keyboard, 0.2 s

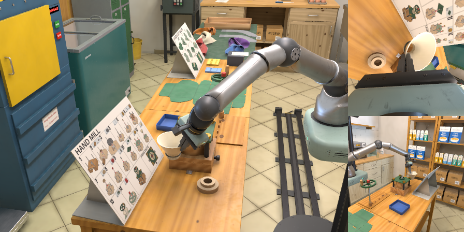R 15 679 1077, -34 86 39, -57 -51 64, 2. Base. Camera 851, -1 46 89, 100 2 0

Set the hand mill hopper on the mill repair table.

> a3 f42 s7 q2 x2
